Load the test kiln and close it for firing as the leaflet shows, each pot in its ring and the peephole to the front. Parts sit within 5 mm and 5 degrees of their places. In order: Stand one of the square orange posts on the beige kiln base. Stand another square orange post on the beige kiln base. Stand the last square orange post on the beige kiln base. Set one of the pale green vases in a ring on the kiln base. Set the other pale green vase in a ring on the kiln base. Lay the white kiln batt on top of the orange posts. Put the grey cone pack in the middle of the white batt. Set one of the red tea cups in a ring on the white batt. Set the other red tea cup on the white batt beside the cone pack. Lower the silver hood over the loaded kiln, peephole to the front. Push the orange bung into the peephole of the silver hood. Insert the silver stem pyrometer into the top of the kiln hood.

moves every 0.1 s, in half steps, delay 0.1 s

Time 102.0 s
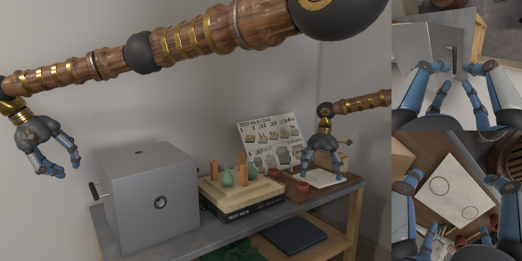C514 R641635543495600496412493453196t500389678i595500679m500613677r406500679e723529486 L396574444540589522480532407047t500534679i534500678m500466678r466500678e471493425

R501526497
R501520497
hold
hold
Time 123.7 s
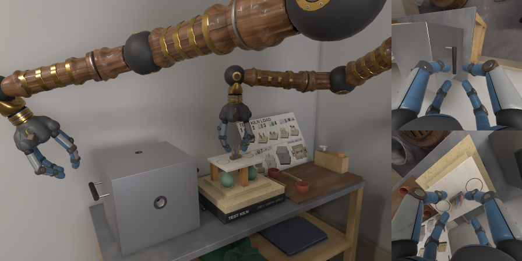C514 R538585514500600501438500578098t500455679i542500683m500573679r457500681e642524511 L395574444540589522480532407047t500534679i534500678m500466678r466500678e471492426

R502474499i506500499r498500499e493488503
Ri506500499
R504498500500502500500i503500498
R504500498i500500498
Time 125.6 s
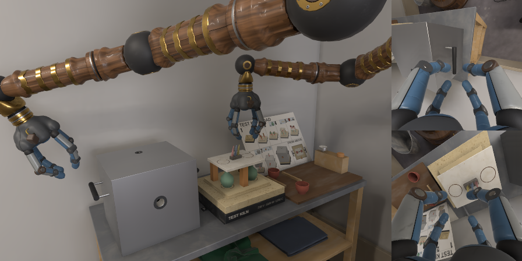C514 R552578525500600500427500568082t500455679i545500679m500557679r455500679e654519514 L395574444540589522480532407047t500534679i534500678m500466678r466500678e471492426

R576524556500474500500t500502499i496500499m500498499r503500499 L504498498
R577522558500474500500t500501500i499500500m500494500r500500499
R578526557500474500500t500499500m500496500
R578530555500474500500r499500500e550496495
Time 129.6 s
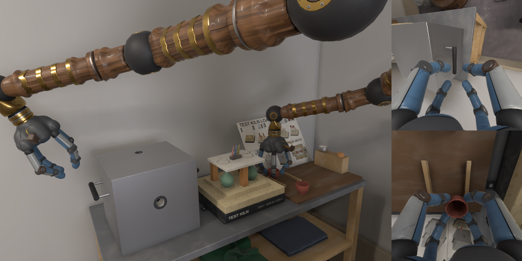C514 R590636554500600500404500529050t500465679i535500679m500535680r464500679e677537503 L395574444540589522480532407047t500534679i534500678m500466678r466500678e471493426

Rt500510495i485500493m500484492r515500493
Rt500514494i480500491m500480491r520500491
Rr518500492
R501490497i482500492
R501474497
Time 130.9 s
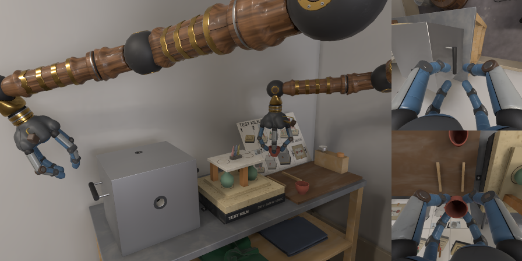C514 R589601554500600501404500529047t500466678i533500677m500532678r467500677e685522509 L395574444540589522480532407047t500534679i534500678m500466678r466500678e471493425

R470406476e477460521
R453418464e463468521
R437436454e450474520
R427454445
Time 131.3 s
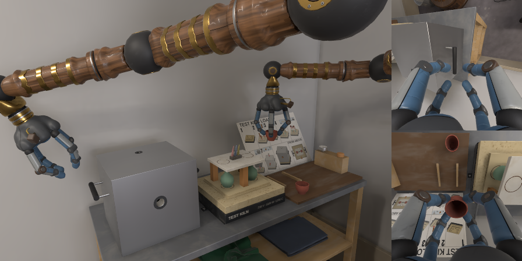C514 R581582548500600500404500529047t500466678i533500677m500532678r467500677e679514514 L396574444540589522480532407047t500534679i534500678m500466678r466500678e471493425

R421468441500500500500
R419478438
R419482438e423496509
R420482440e420490508
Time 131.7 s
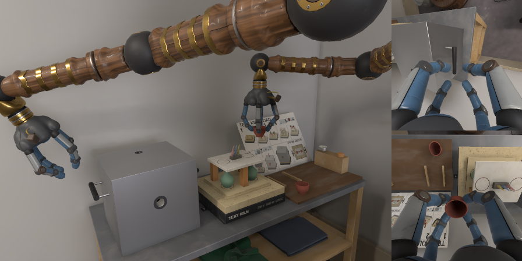C514 R566576537500600501404500529047t500466678i533500677m500532678r467500677e668514516 L395574444540589522480532407047t500534679i534500678m500466678r466500678e471493426

R420482440e418492504
R422482439e417494500
R422482439e420494497
R420482440e416492494
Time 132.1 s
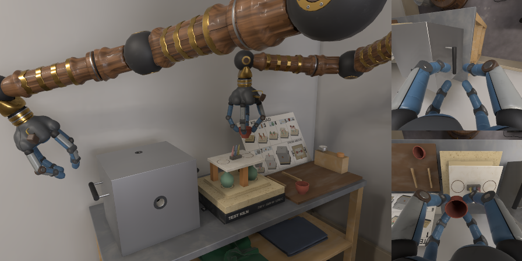C514 R548572524501600500404500529047t500466678i533500677m500532678r467500677e651511516 L395574444540589522480532407047t500534679i534500678m500466678r466500678e471493426

R421494441501502502500e418498489
R425514442e422508483
R439542453e435520479
R462568469e460534479
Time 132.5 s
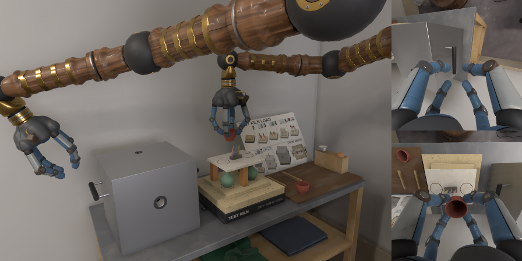C514 R530572511500600501405500530047t500466678i533500677m500532678r467500677e634511514 L395574444540589523480532407047t500534679i534500678m500466678r466500678e471492426

R484574483e481538482
R498562495e494532487
R504538500
R504516500
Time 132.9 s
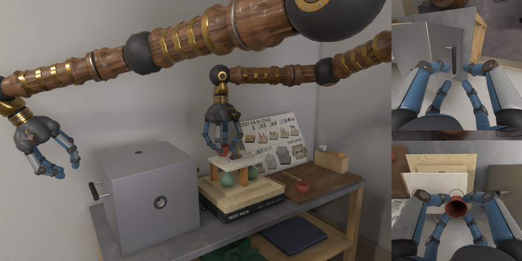C514 R523587506500600500405500530047t500466678i533500677m500532678r467500677e628518511 L395574444540589523480532407047t500534679i534500678m500466678r466500678e471493426

hold
hold
hold
hold
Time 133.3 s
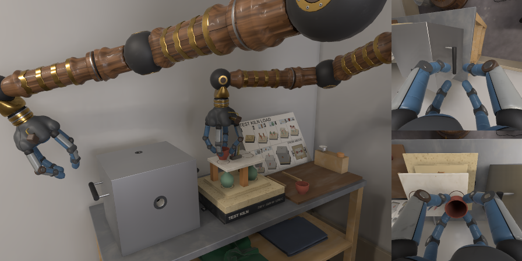C514 R524589506500600501405500530047t500466678i533500677m500532678r467500677e629519510 L395574444540589523480532407047t500534679i534500678m500466678r466500678e471493426

hold
R506498499
hold
hold
hold
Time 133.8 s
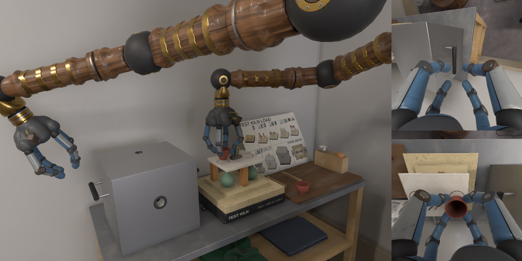C514 R524589507500600501405500530047t500466678i533500677m500532678r467500677e629519510 L395574444540589522480532407047t500534679i534500678m500466678r466500678e471493426

R504500498
R504504498
R504508498
R503510497
R503510497
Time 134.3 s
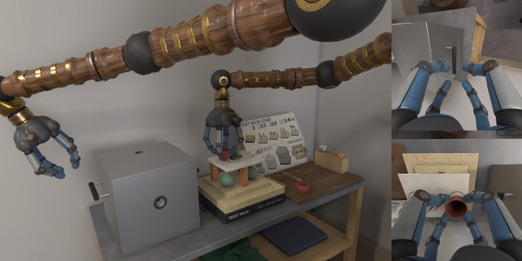C514 R524590506500600501405500530047t500466678i533500677m500532678r467500677e629520510 L395574444540589522480532407047t500534679i534500678m500466678r466500678e471493426

R504510498
R504506498
R502502499
hold
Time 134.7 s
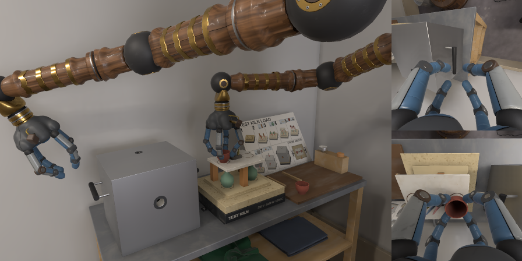C514 R524592506500600501405500530047t500466678i533500677m500532678r467500677e629521510 L395574444540589523480532407047t500534679i534500678m500466678r466500678e471493426

hold
R502498499
hold
hold
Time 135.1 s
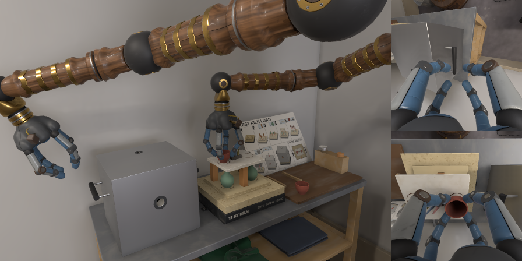C514 R524592506500600501405500530047t500466678i533500677m500532678r467500677e629521509 L395574444540589522480532407047t500534679i534500678m500466678r466500678e471493426

hold
Rt500511496i483500493m500484493r515500494
Rt500505498i492500497m500492497r507500497
Rt500499500i501500500m500501500r500500501
Rr499500500
Rt500498500i501500500m500501500r499500500
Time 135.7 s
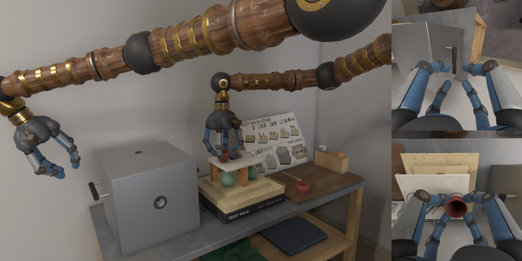C514 R524592506500600501405500530049t500465678i534500678m500533678r466500678e629521509 L395574444540589523480532407047t500534679i534500678m500466678r466500678e471493426

R504500498t500498500i502500500m500501500r498500500
Rt500496500i504500500m500503500r496500500
Rt500494500i507500500m500508500r493500500
hold
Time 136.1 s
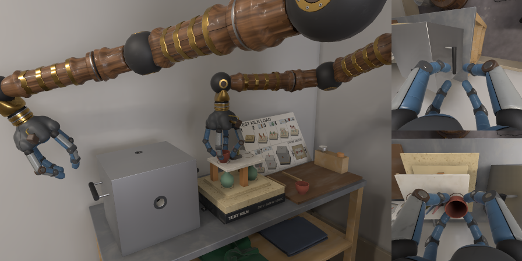C514 R524592506500600501404500530056t500461678i537500678m500536678r462500678e629521509 L395574444540589522480532407047t500534679i534500678m500466678r466500678e471493426

Rt500497501i505500501m500506501r496500501
Rr498500501
hold
hold
R504478498t500499500i501500500m500501500r499500500
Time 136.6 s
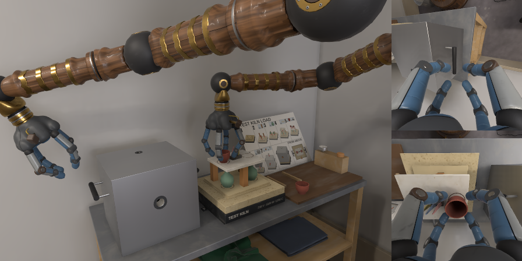C514 R524592506500600501405500530067t500457679i543500679m500543679r457500679e629521509 L395574444540589522480532407047t500534679i534500678m500466678r466500678e471493426

R506456499i502500500m500502500
R522438501
R545434502t500499500i501500500r499500500e530474517
R575452506e561484518
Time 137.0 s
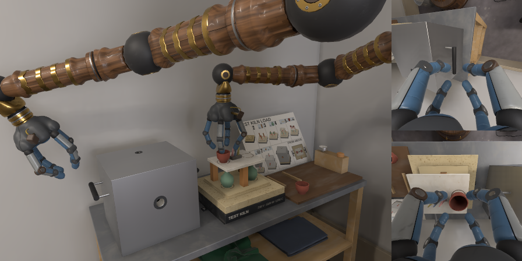C514 R528580506499600501404499530070t500456679i545500679m500545679r456500679e633516512 L395574444540589523480532407047t500534679i534500678m500466678r466500678e471493426

R601480509e585502514
R612498511e595514507
R612502511497498499500e599516501
R612504509e599514497
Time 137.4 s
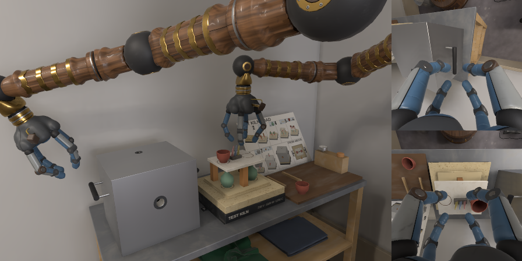C514 R551578509499600501404498529070t500455679i545500679m500545679r455500679e656518514 L396574445540589522480532407047t500534679i534500678m500466678r466500678e471493426

R611506507e597512491
R612506509e599508486
R612506509e599506481
R612506511e597506476
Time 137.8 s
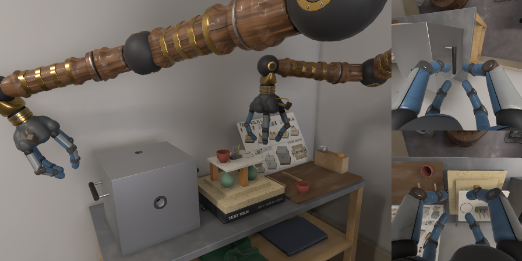C514 R571579511499600501404498529070t500455679i545500679m500545679r455500679e673520513 L395574444540589522481532407047t500534679i534500678m500466678r466500678e471493425

R614508510e599504471
R612516509e595506463
R604530508e589508460
R591552507
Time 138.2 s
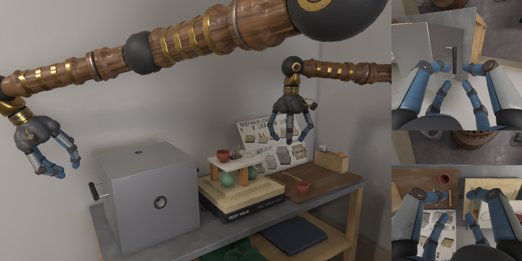C514 R598583514499600501404499529070t500455679i545500679m500545679r455500679e702522503 L396574444540589522480532407047t500534679i534500678m500466678r466500678e471493425

R575572506
R549588502499500498500
R527600501
R511604500e495538480
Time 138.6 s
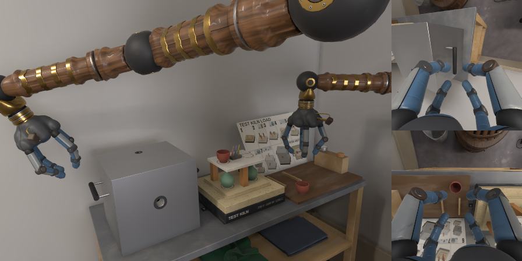C514 R609599515499600500404499529070t500455679i545500679m500545679r455500679e712527495 L396574444540589522480532407047t500534679i534500678m500466678r466500678e471493425

R504598498
R502578499
R501556497
R501528497
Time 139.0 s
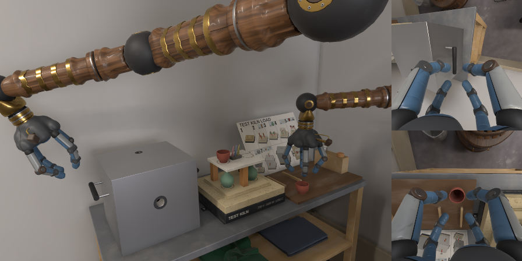C514 R610619515500600499404500529070t500455679i545500679m500545679r455500679e711535491 L395574445540589522480532407047t500534679i534500678m500466678r466500678e471493425

hold
hold
hold
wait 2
R499498498
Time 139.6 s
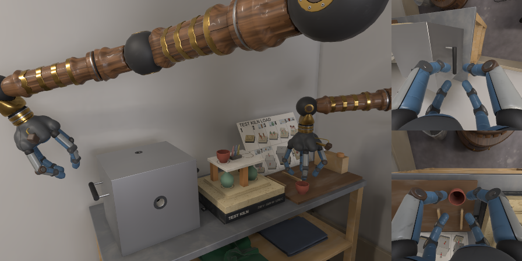C514 R610621515500600500404500529070t500455679i545500679m500545679r455500679e711537490 L396574444540589522480532407047t500534679i534500678m500466678r466500678e471493425

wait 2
R501500497
hold
R502508499
R502522499
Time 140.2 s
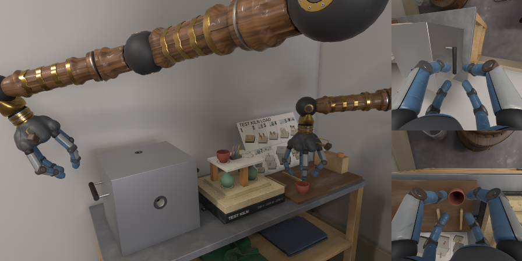C514 R609621515500600500404500529070t500455679i545500679m500545679r455500679e710537490 L396574444540589522480532407047t500534679i534500678m500466678r466500678e471493425

R501536497
R502546499
R502546499
R501534497
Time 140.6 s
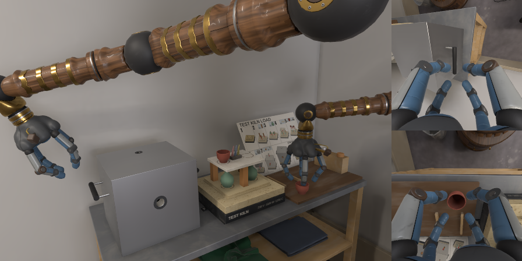C514 R609629515500600500404500529070t500455679i545500679m500545679r455500679e709540488 L396574444540589522480532407047t500534679i534500678m500466678r466500678e471493425

R501524497
R502518499
R502512499
hold
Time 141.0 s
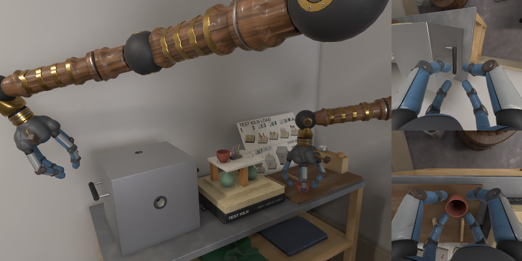C514 R609636515500600500404500529070t500455679i545500679m500545679r455500679e708543487 L396574444540589522480532407047t500534679i534500678m500466678r466500678e471493425

hold
hold
Rt500506500i495500500m500494500r506500500
Rt500512500i489500500m500488500r512500500
Rt500512500i488500500m500487500r512500500
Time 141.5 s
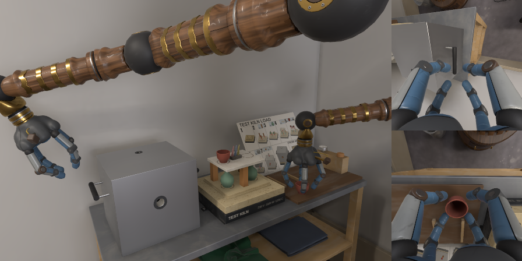C514 R609636515500600500404500529059t500461679i541500679m500540679r460500679e708543487 L396574444540589522480532407047t500534679i534500678m500466678r466500678e471493425

Rt500502499i498500499m500497499r503500499
Rt500505497i492500497m500491496r509500496
Rt500511494i485500493m500484492r516500492
Rt500515494i481500492m499480491r520500491
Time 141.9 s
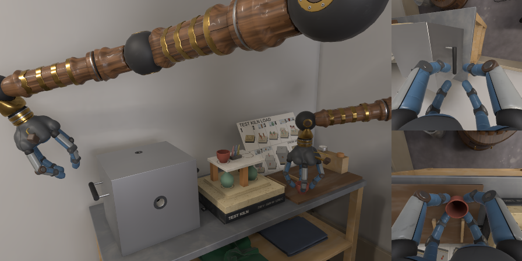C514 R609636515500600500404500529050t500465678i535500678m501535678r465500678e708543487 L396574444540589522480532407047t500534679i534500678m500466678r466500678e471493425

hold
R501492497t500513495e493492510
R501476497
R502454499r518499492
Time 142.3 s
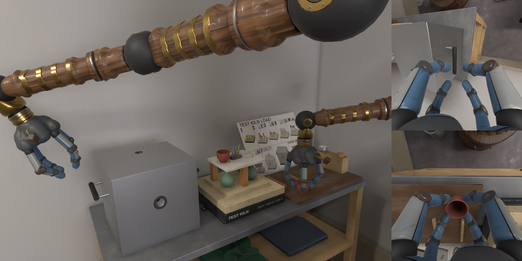C514 R609635514500600500404500529048t500467678i534500678m501534678r466500678e708542487 L396574444540589522480532407047t500534679i534500678m500466678r466500678e471493425

R502434499
R498416501
R491408500
R478406501499500498500
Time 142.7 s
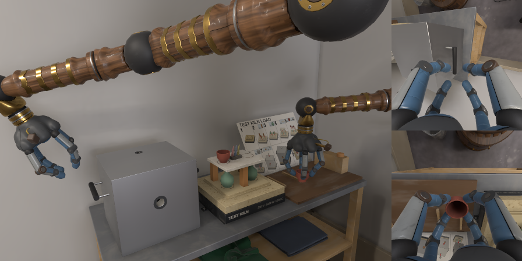C514 R608617515499600500404499529048t500467678i534500678m501534678r466500678e710536491 L396574444540589522480532407047t500534679i534500678m500466678r466500678e471493425

R464410503e465466544
R448420506e450468549
R433432506e432476548
R422446507e420480547
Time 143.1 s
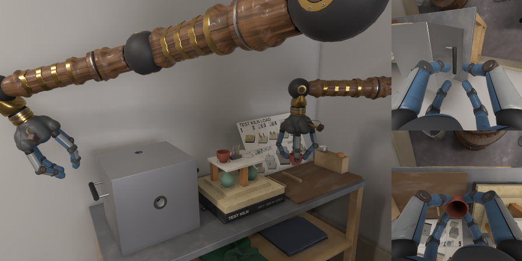C514 R600601516500600500404500529048t500467678i534500678m501534678r466500678e705531497 L396574444540589522480532407047t500534679i534500678m500466678r466500678e471493425

R414458508
R409464508
R409468508
R408470511
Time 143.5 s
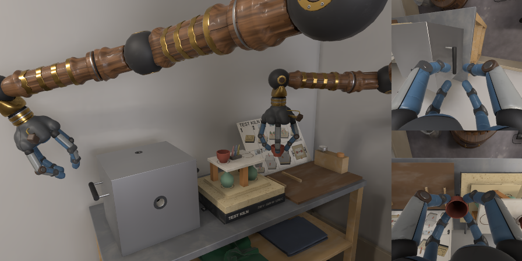C514 R578591518501600499404501529048t500467678i534500678m501534678r466500678e681526508 L395574445540589522480532407047t500534679i534500678m500466678r466500678e471493426

R408470511e405476528
R412474509e410474523
R414480508t500513494m498481491r518498492
R431496507
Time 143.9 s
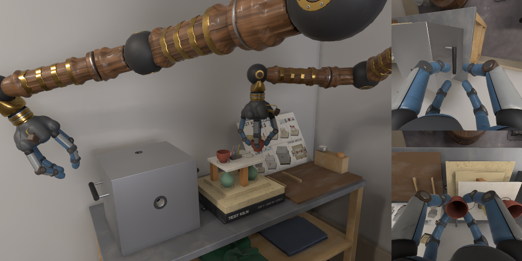C514 R557586521501600499404501529048t500467678i534500678m501534678r466500678e661521513 L395574444540589522480532407047t500534679i534500678m500466678r466500678e471493426

R460516503
R486520502
R500510500
hold
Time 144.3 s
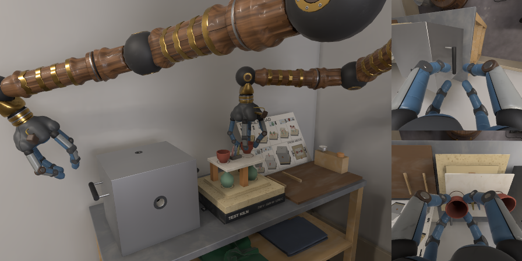C514 R551589521501600500404501529048t500467678i534500678m500534678r466500678e655522513 L395574444540589522480532407047t500534679i534500678m500466678r466500678e471493426

hold
hold
hold
R502500499
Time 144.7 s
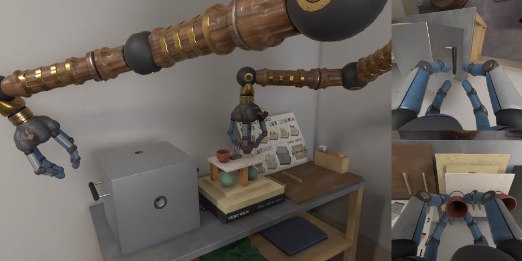C514 R551589521500600500404500529048t500467678i534500678m500534678r466500678e655522513 L395574444540589522481532407047t500534679i534500678m500466678r466500678e471493426

R504504498
R505508498m498482492
R505508498
R503508497
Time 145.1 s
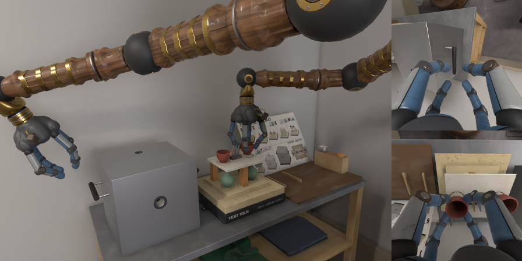C514 R551591521500600500404500529048t500467678i534500678m500534678r466500678e656523512 L395574444540589522480532407047t500534679i534500678m500466678r466500678e471493426

R503510497
R504510498
R502506499
hold
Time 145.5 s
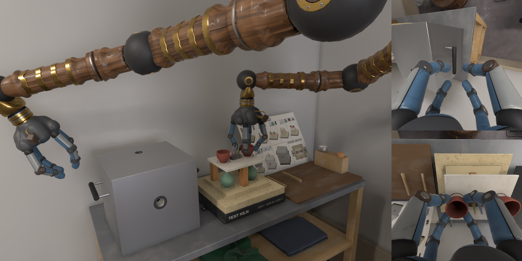C514 R551592521500600500404500529048t500467678i534500678m500534678r466500678e656524512 L395574444540589523480532407047t500534679i534500678m500466678r466500678e471493426

R502498499
hold
hold
hold
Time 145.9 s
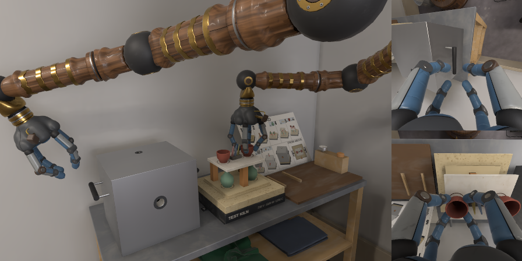C514 R551592521500600500404500529048t500467678i534500678m500534678r466500678e655524512 L395574444540589522480532407047t500534679i534500678m500466678r466500678e471493426

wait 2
Rm498483493r517498493
Rt500506497i492500497m499492497r508499497
R504500498t500499500i500500501m501500500r501500500
Ri501500500m500501500r499500500
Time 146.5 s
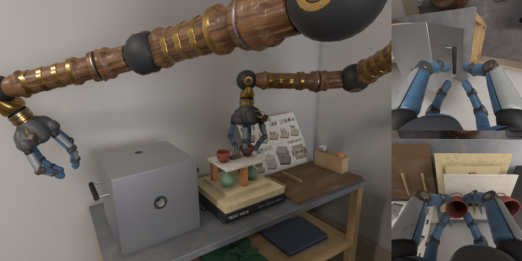C514 R551592521500600500404500529050t500466678i534500678m500535678r465500678e655524512 L395574444540589522480532407047t500534679i534500678m500466678r466500678e471493426

Rt500499500i502500500m500501500r499500500
Rt500498500m500502500r498500500
Rt500497500i503500500m500503500r497500500
Rt500493500i507500500m500507500r493500500
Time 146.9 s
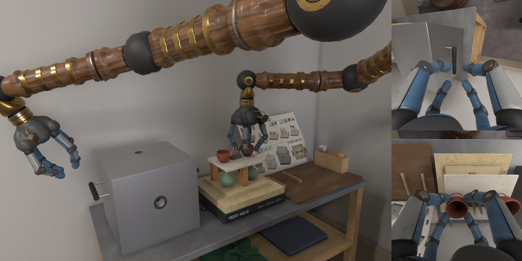C514 R551592521500600500404500529054t500464678i536500678m500537678r463500678e655524512 L395574444540589522480532407047t500534679i534500678m500466678r466500678e471493426

hold
hold
Rt500498500
Ri501500501
hold
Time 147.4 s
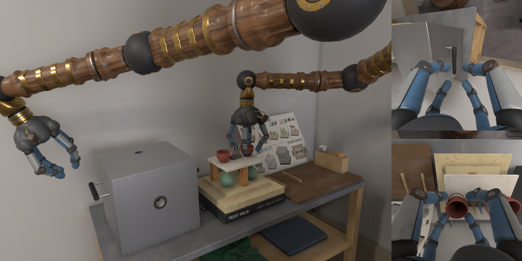C514 R551592521500600500404500529068t500456678i544500679m500543678r456500679e655524512 L395574444540589522480532407047t500534679i534500678m500466678r466500678e471493426

hold
Rr499500500
hold
R504498500
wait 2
R504496498
R504488498
R504476498
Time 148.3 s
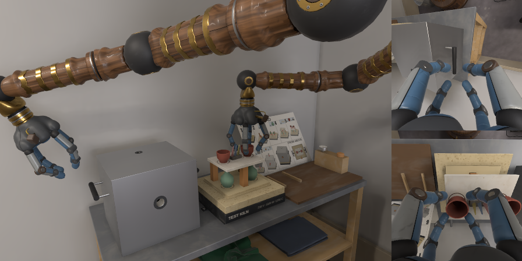C514 R551592521500600500404500529068t500456678i544500679m500543678r456500679e656524512 L395574444540589522480532407047t500534679i534500678m500466678r466500678e471493426

R501462497
R501454497
R502458499
R502470499
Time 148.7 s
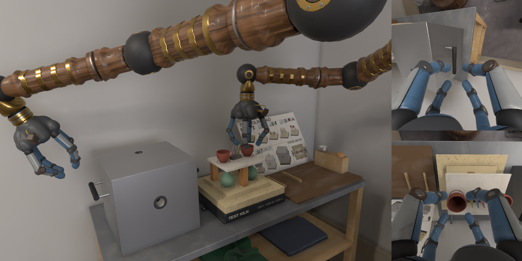C514 R551585521500600500404500529068t500456678i544500679m500543678r456500679e655522513 L395574444540589522480532407047t500534679i534500678m500466678r466500678e471493426

R502484499
R504494498
hold
hold
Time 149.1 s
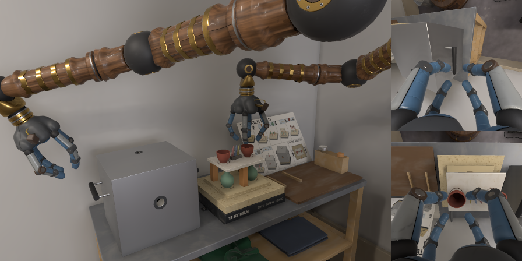C514 R551581521500600500404500529068t500456678i544500679m500543678r456500679e655520514 L395574444540589522480532407047t500534679i534500678m500466678r466500678e471493426

R494486496t500502501i497500500m500498501r502500501 L506498499
R481474493t500507501i495500500m500493501r508500501 L510502502
R458474486496500506500t500510500i495500500m500491500r510500500e464488503 L514506507
R437482478493500514500t500506500i494500500m500494500r506500500e459500497 L518510510
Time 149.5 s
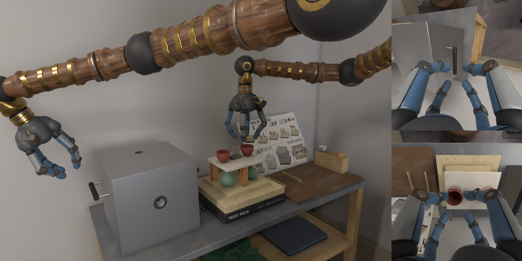C514 R548578520500600500404500529060t500461679i540500679m500540679r460500680e653519514 L396575445540589523480532407047t500534679i534500678m500466678r466500678e471493426

R422488474491500519500t500503500i494500500m500496500r504500500e456512491 L520510511
R416492470488500523500t500503499i496500498m500496498r505500498e453518488 L520510511
R416496470488500523500t500507497i492500496m500491496r510500496e452520486 L520512511
R414496471490500522500t500501500i499500500m500499500r501500500e451518485 L520512511
